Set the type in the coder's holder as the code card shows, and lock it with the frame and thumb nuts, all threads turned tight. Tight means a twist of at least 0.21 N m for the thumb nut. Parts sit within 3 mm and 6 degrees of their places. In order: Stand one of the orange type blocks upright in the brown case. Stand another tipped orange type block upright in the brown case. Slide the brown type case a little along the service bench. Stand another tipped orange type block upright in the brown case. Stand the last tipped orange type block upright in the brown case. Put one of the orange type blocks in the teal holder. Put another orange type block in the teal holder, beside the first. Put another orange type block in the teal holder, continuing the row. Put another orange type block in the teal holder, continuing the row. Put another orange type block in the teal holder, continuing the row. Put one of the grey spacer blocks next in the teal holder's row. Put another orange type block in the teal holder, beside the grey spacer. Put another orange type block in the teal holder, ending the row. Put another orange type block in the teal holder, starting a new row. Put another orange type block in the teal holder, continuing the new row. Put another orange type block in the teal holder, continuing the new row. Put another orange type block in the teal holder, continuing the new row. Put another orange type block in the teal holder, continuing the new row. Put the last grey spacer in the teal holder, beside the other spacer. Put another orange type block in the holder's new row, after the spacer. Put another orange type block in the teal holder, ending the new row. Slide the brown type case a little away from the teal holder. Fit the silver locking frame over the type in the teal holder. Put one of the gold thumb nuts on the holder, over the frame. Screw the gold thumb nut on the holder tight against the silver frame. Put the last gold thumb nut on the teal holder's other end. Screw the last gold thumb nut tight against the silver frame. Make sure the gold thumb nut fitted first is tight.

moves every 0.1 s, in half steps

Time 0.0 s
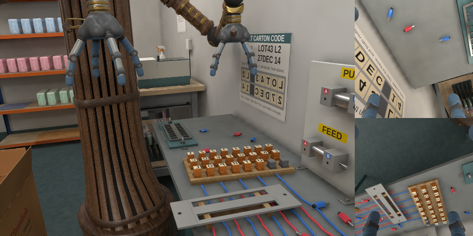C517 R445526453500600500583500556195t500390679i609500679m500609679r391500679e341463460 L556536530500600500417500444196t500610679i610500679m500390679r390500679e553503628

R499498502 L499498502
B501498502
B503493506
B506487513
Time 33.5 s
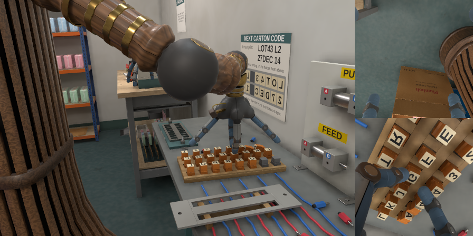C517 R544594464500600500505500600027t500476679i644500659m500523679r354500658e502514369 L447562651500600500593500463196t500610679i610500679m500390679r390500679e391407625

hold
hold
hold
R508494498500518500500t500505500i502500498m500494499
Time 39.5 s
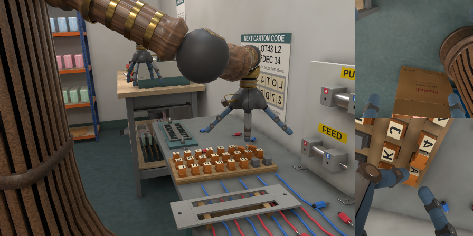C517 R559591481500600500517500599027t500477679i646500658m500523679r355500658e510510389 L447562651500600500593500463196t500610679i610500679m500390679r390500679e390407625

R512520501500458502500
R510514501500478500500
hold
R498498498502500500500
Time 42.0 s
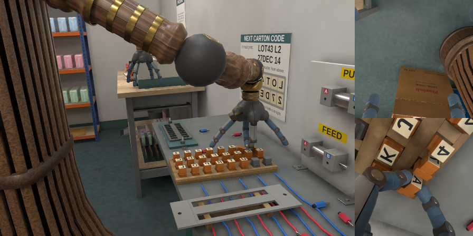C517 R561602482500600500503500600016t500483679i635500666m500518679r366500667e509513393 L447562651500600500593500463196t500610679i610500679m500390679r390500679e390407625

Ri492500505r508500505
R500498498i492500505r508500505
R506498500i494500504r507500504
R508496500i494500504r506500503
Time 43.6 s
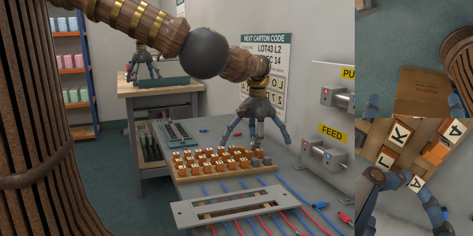C517 R568599483499600500503500600015t500483679i621500674m500518679r379500674e512510396 L447562651500600500593500463196t500610679i610500679m500390679r390500679e391407625

R508498500
R502496498
R494492498
R488490495
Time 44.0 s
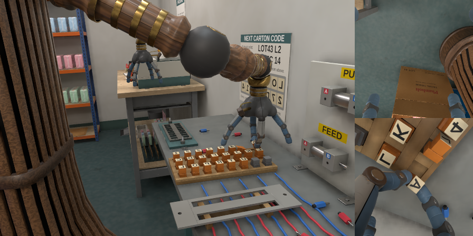C517 R568598483500600500503500600015t500483679i621500674m499517679r379500674e512509397 L447562651500600500593500463196t500610679i610500679m500390679r390500679e390407625

R482494495
R482498495
hold
hold
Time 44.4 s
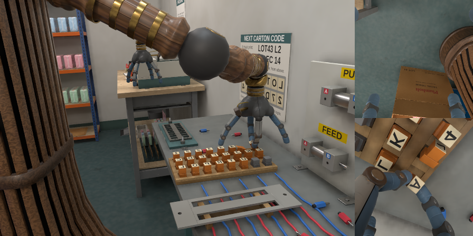C517 R566598482500600500503500600015t500483679i621500674m499517679r379500674e511510394 L446562651500600500593500463196t500610679i610500679m500390679r390500679e390407625

hold
R498494498498496506500
R498494498497492514500
R498496498499490516500
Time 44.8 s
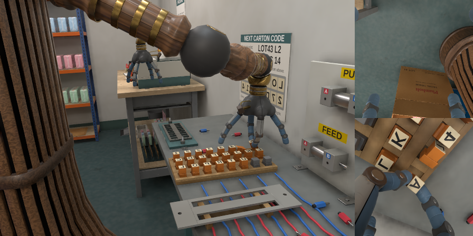C517 R566598482493600499499501600014t500483679i621500674m499517679r379500674e512508397 L447562651500600500593500463196t500610679i610500679m500390679r390500679e390407625

R498498498499488514500
R498498496499486512500
R494502498499484510500
R494506498502486508500
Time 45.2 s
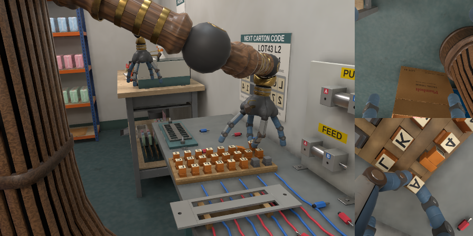C517 R565598482484599498487500599014t500483679i621500674m499517679r379500674e513507402 L447562651500600500593500463196t500610679i610500679m500390679r390500679e391407624

R496506498502490506500
R496506496500494502500
R494506498t500504498m501494497
Rt500501499m500498499
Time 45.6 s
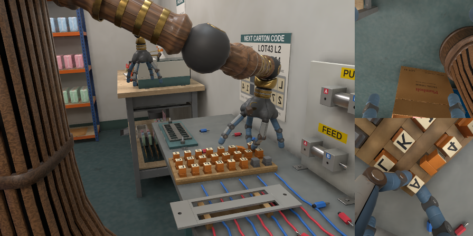C517 R564600482482598497484500599014t500483679i621500674m499517679r379500674e513507404 L447562651500600500593500463196t500610679i610500679m500390679r390500679e390407624

Rt500499500m500501500
Rt500499500m500502500
Rt500498500m500502500
Rt500498500m500502500
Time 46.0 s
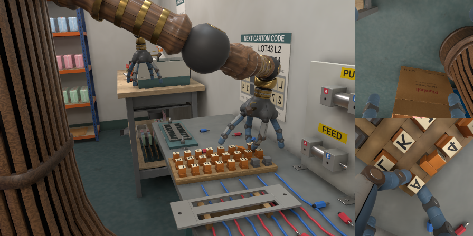C517 R564600482483598497484500599019t500481679i621500674m499519679r379500674e513507404 L447562651500600500593500463196t500610679i610500679m500390679r390500679e390407624

Rt500495500i505500498m500505500r496500498
Ri514500492r486500492
Rt500498500i516500490r484500490
Ri516500489m501501500r484500489
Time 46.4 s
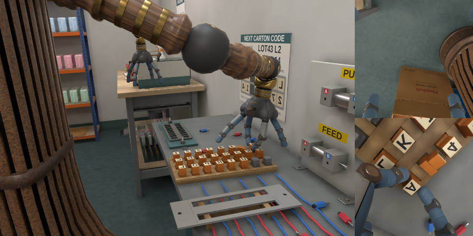C517 R564600482483598497484500599027t500477679i635500666m499524679r365500666e513507404 L447562651500600500593500463196t500610679i610500679m500390679r390500679e390407625

Ri512500491r488500491
Ri508500493r492500493
hold
Ri503500498r498500498
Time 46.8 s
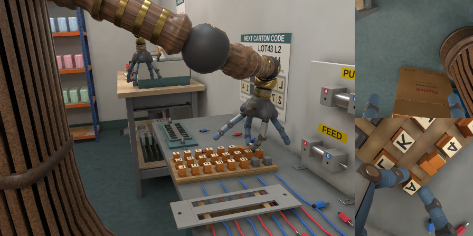C517 R564600482483598497484500599027t500477679i644500658m500524679r356500659e513507404 L447562651500600500593500463196t500610679i610500679m500390679r390500679e390407625

R498496498
R496484498502500492500r499500499
R494472498503500484500e502494464
R480470495501506480500e498496454
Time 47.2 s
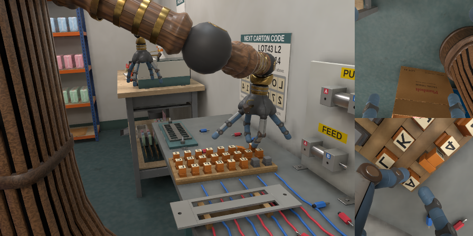C517 R564596482491600498484500599027t500477679i646500658m500524679r354500658e513507399 L447562651500600500593500463196t500610679i610500679m500390679r390500679e390407624

R464474492501512482500
R452484492503518488500
R448494491502520494500
R452500492500518496500
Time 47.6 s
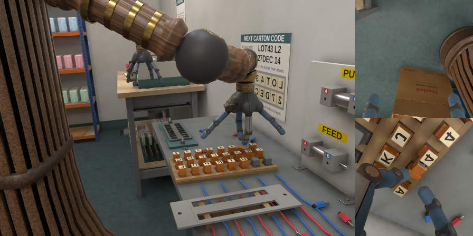C517 R554593480500600500498500600027t500477679i646500658m500524679r354500657e510511388 L446562651500600500593500463196t500610679i610500679m500390679r390500679e390407625

R464500494500514498500
R480498497
R492498498
hold
R498498498500500500500
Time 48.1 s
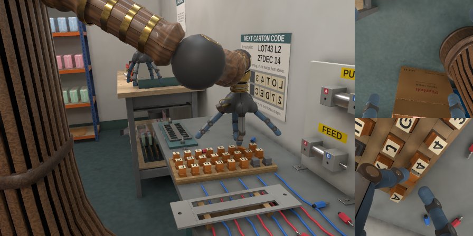C517 R551594480500600500503500600027t500477679i646500658m500524679r354500657e508513385 L447562651500600500593500463196t500610679i610500679m500390679r390500679e391407625

hold
R498500498
R498512496e504498506
R500522496
R500526498
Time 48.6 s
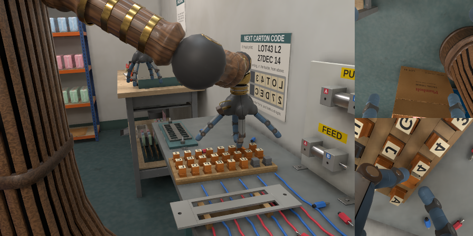C517 R551596480500600500503500600027t500477679i646500658m500524679r354500657e508513385 L447562651500600500593500463196t500610679i610500679m500390679r390500679e391407625

R498524498
R498522498
R498518498
hold
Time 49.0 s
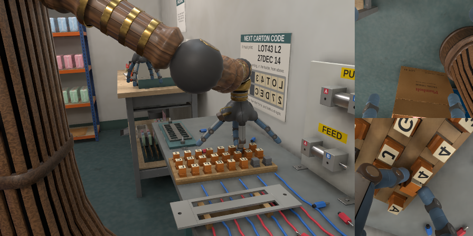C517 R551602480500600500503500600027t500477679i646500658m500524679r354500657e507515386 L447562651500600500593500463196t500610679i610500679m500390679r390500679e390407625

R498500498
Rt500504500m500496500
Rt500506500m500494500
Rt500506499m500494499
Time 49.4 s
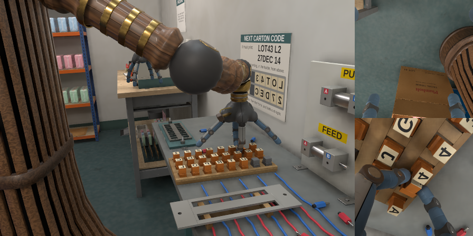C517 R551602480500600500503500600021t500480679i646500658m500521680r354500657e507516386 L447562651500600500593500463196t500610679i610500679m500390679r390500679e390407625

Rt500506499m500493499
Rt500502499m500496498
Rt500505497i496500503m500492495r504500504
Ri493500506m500491494r507500506
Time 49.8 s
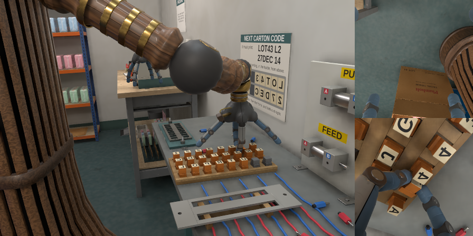C517 R551602480500600500503500600017t500482679i645500659m500519679r355500658e507516386 L447562651500600500593500463196t500610679i610500679m500390679r390500679e391407625

Rt500506497i492500506m500491496r508500506
Ri492500506r508500506
Rt500506497i492500506r508500506
Ri492500505r508500505
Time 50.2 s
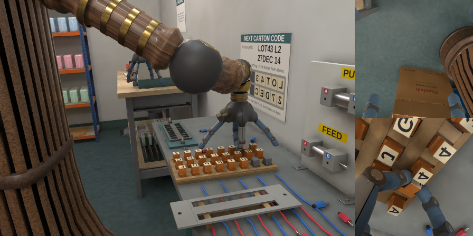C517 R551602480500600500503500600016t500483679i635500666m500518679r365500666e507516386 L447562651500600500593500463196t500610679i610500679m500390679r390500679e391407625

Ri492500505r508500505
R504498500i492500505r508500505
R508498500i493500504r507500504
R510496501i493500504r507500504
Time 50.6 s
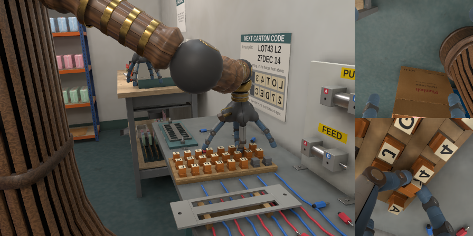C517 R552602480500600500503500600016t500483679i625500672m500518679r375500672e507515387 L447562651500600500593500463196t500610679i610500679m500390679r390500679e391407625

R508496500
R506494498
R506494498
R506494500
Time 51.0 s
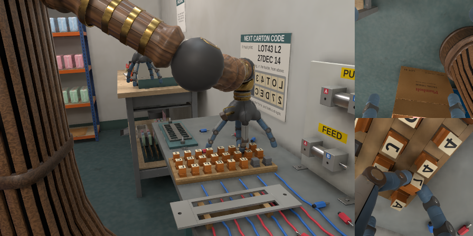C517 R554601480500600500503500600016t500483679i621500675m501518679r379500674e508514388 L447562651500600500593500463196t500610679i610500679m500390679r390500679e391407625

R506494500
R506494500
R506494500
R506496500
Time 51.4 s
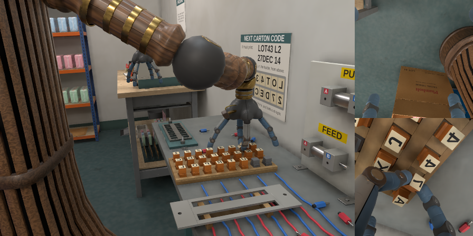C517 R556600481500600500503500600016t500483679i621500675m502518679r379500675e508514389 L447562651500600500593500463196t500610679i610500679m500390679r390500679e391407625

R508496500
R508496498
R508498498
R508498500
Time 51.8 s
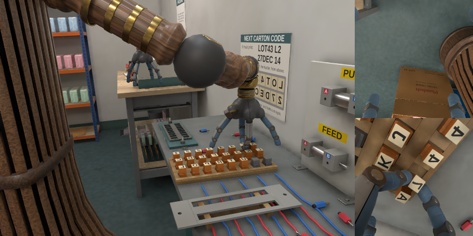C517 R558599481500600500503500600015t500483679i621500675m501518679r379500675e509513390 L447562651500600500593500463196t500610679i610500679m500390679r390500679e391407625

R506498500
R498494498m497492496
R490490496
R484492493
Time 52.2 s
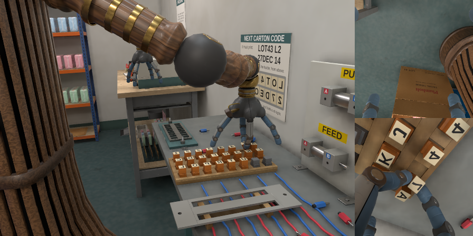C517 R558598481500600500503500600016t500483679i621500675m499518679r379500675e509513390 L447562651500600500593500463196t500610679i610500679m500390679r390500679e390407625

R482496495m500492495
R488498497
Rm502492496
hold
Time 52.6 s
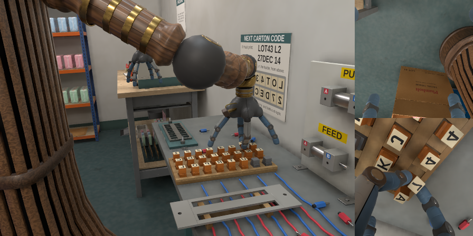C517 R556598481500600500503500600016t500483679i621500675m499518679r379500675e508513388 L447562651500600500593500463196t500610679i610500679m500390679r390500679e390407625

hold
R496496498498496508500e509488514
R494496498497492514500
R496496496499488516500
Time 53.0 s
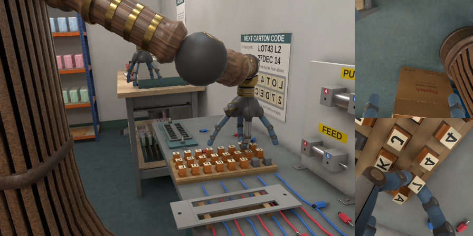C517 R555598481495600499500501600016t500483679i621500675m500518679r379500675e510512390 L447562651500600500593500463196t500610679i610500679m500390679r390500679e390407625

R496498496499486514500
R496500498499484512500
R494502498501482510500
R496506496502482506500
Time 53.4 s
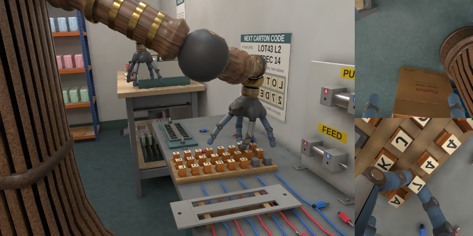C517 R554598480485599498487501599016t500483679i621500675m500518679r379500675e511510394 L447562651500600500593500463196t500610679i610500679m500390679r390500679e391407624

R496508498502484506500
R496508498500490504500
R496506498t500504498m500494497
Rt500501499m500498499
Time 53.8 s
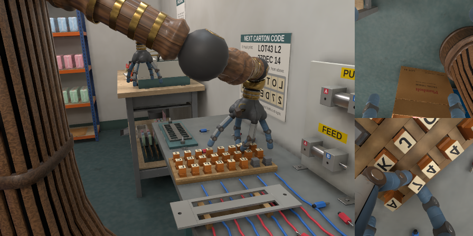C517 R554600480483598496479500598016t500483679i621500675m500518679r379500675e511511396 L447562651500600500593500463196t500610679i610500679m500390679r390500679e390407624

Rt500499500m500501500
Rt500499500m500501500
Rt500498500m500502500
Rt500498500m500502500
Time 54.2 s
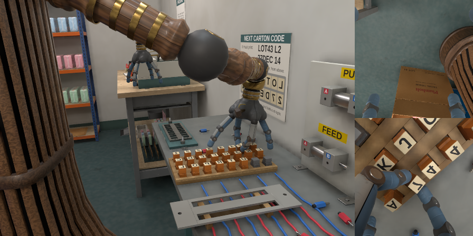C517 R554600480483598496480500598019t500481679i621500675m500520680r379500675e511511396 L447562651500600500593500463196t500610679i610500679m500390679r390500679e390407624

Rt500496500m500504500
hold
Ri511500494r489500494
Ri516500490r484500490
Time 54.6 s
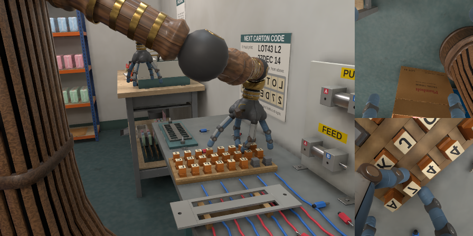C517 R554600480483598496480500598027t500477679i623500674m500523679r377500673e511511396 L447562651500600500593500463196t500610679i610500679m500390679r390500679e390407624

Ri516500489r484500489
Ri514500489r486500490
Ri510500492m500500499r490500492
Rr494500495
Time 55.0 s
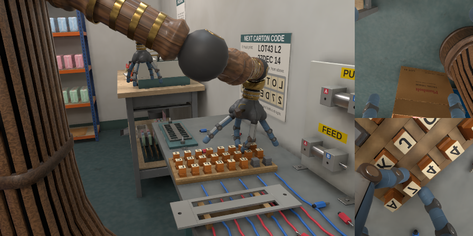C517 R554600480483598496480500598027t500477679i642500660m500524679r356500660e511511396 L447562651500600500593500463196t500610679i610500679m500390679r390500679e390407624

Ri504500497r498500498
R496496498502500498500r497500497
R496478498502500492500
R498460494503498484500r495500496e506484468
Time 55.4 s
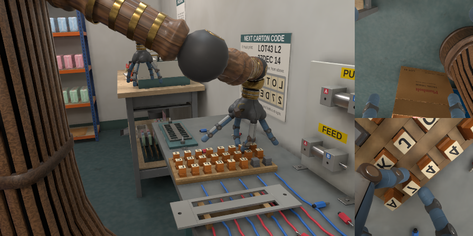C517 R554599480485599497480500598027t500477679i646500657m500524679r359500662e511511393 L447562651500600500593500463196t500610679i610500679m500390679r390500679e390407624

R513460483505490482500
R529472471505484484500
R544488462503478490500r499500499
R548500458502474494500
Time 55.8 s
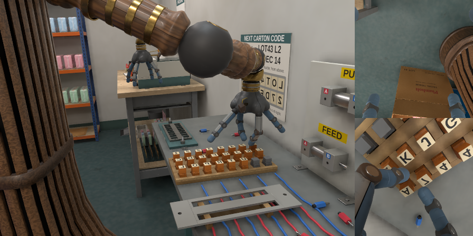C517 R560593475497600499468500595027t500477679i646500657m500524679r354500657e512507385 L446562651500600500593500463196t500610679i610500679m500390679r390500679e390407624

R544504462502478494500
R534504470500482496500
R517500481500490498500
R502498494
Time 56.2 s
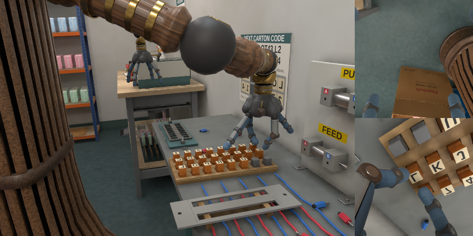C517 R568594469499600500455500590027t500477679i646500657m500524679r354500658e512505382 L447562651500600500593500463196t500610679i610500679m500390679r390500679e390407624

R498498500500500498500
hold
R498500498
R496514498
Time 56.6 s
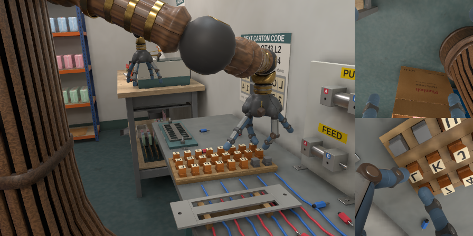C517 R568594469500600500455500589027t500477679i646500657m500524679r354500658e512505382 L447562651500600500593500463196t500610679i610500679m500390679r390500679e390407624

R496526498
R494530500e497508512
R496528500t500503500m500498500e499506512
R496516500t500505500m500496500
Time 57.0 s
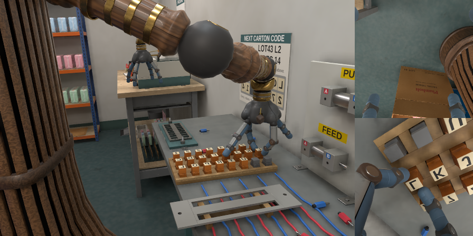C517 R568600469500600500455500590026t500478679i646500657m500523678r354500658e511507384 L447562651500600500593500463196t500610679i610500679m500390679r390500679e390407625

R496504498t500505500
Rt500506500m500497501
Rt500500499m500499501
Rt500505497i498500502m500494497r502500501
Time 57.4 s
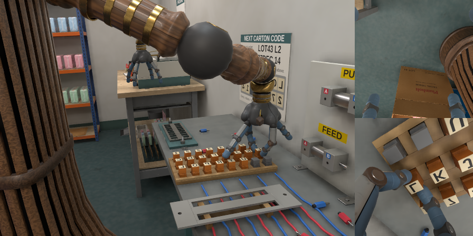C517 R568601469500600500455500590018t500482680i646500657m500520679r354500658e511508384 L447562651500600500593500463196t500610679i610500679m500390679r390500679e390407624

Rt500509494i493500506m500487492r506500505
Rt500513493m500483489r508500506
R498494498t500508496i492500506m500490494r508500506
R498478498t500507497i492500506m500492496r508500506
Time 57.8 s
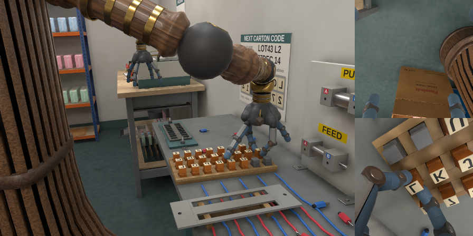C517 R568601469500600500456500590016t500483678i640500663m500518678r362500664e511507384 L447562651500600500593500463196t500610679i610500679m500390679r390500679e390407624

R496458502500502500500t500508496i492500506m500490494r508500505
R485438511500510500500t500504498i492500505m500494497r508500505
R469430524500522500500t500505497i492500505m499493496r508500505
R441450549500540500500i492500505r508500504e503498518
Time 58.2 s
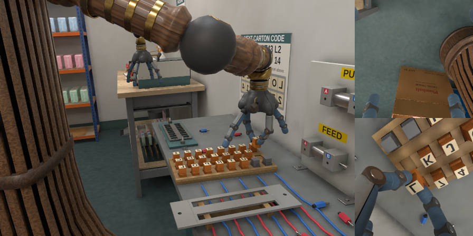C517 R564589472500600500463500593016t500483679i629500670m501519678r371500670e512505382 L447562651500600500593500463196t500610679i610500679m500390679r390500679e390407624

R418476570500556500500t500506497i492500505m499491495r508500504e498518538
R408492581500564500500t500507496i492500504m499489494r507500504e491534550
R406496583500566500500t500509495m499487493e487542557
R406498581500568502500t500510495i496500502m499486492r504500503e485540563
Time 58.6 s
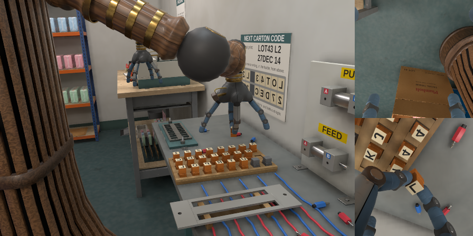C517 R546585489501600500510500600016t500483678i620500675m500519678r380500675e510511391 L447562651500600500593500463196t500610679i610500679m500390679r390500679e390407625

R406498581500568502500t500510494i496500502m499484491r504500502
R408496581500566500500r504500502
R408498581500566500500
R406498581502566500500t500510495m498484491
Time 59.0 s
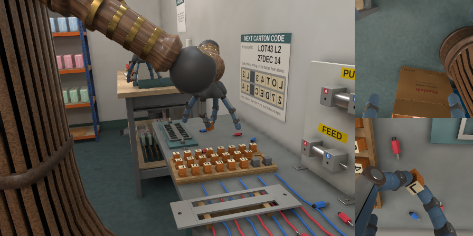C517 R526585508500600499558501581015t500484678i616500677m501519678r384500677e505520406 L447562651500600500593500463196t500610679i610500679m500390679r390500679e391407625

R406498579502566500500e470534577
R412500574500562500500e470526577
R423504566500554500500e468524571
R448516543500536498500e474520547
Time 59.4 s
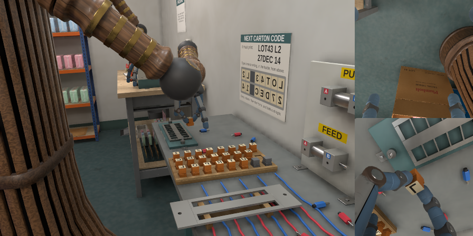C517 R507585525500600499589501546015t500484678i616500677m501519678r385500677e498527422 L447562651500600500593500463196t500610679i610500679m500390679r390500679e391406624

R471526521502518498500e481516523
R490520505502508500500
hold
Rt501506497i499500500m498489494
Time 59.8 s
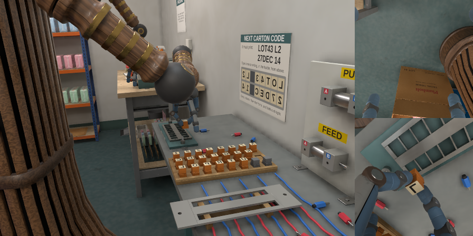C517 R503590528500600499593501538015t500484678i616500677m501519678r385500677e495530425 L447562651500600500593500463196t500610679i610500679m500390679r390500679e391406624

R498498498t501503499m498493497
Ri501500499m498493496r499500499
Ri503500499r498500499
R500500498r497500499
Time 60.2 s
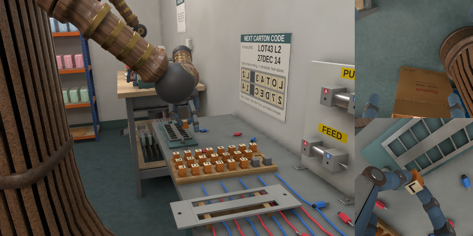C517 R503590528500600499593501538017t500482679i616500677m499519678r384500677e495530424 L447562651500600500593500463196t500610679i610500679m500390679r390500679e391407624

R500512496
R498526494
R498530494
R500526496
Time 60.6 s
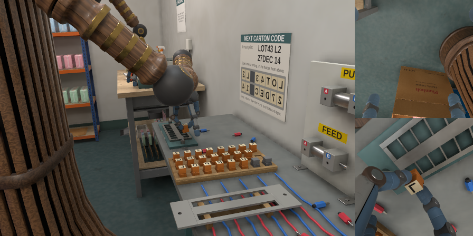C517 R503595527500600499593501538017t500482679i618500676m499519678r382500676e494531424 L447562651500600500593500463196t500610679i610500679m500390679r390500679e391406624

R498514496
R496504498
hold
R498498498
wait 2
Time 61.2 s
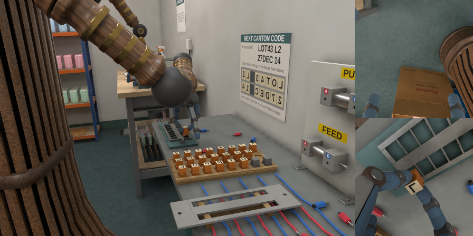C517 R503597527500600499593501538017t500482679i618500676m499519678r382500676e493532424 L447562651500600500593500463196t500610679i610500679m500390679r390500679e391407624

R498500498500498500500
R496506496
R496508496502498500500
R496510496
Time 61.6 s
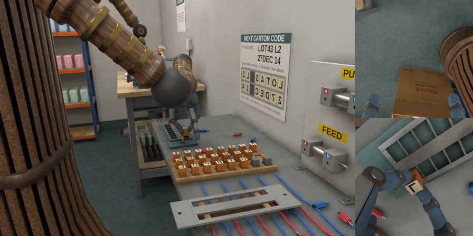C517 R503598527500600500592501539017t500482679i618500676m499519678r382500676e493533423 L447562651500600500593500463196t500610679i610500679m500390679r390500679e391407624

R498508498500498498500
R498508498
R498510498t500505497i501500499m499494497
R498510498
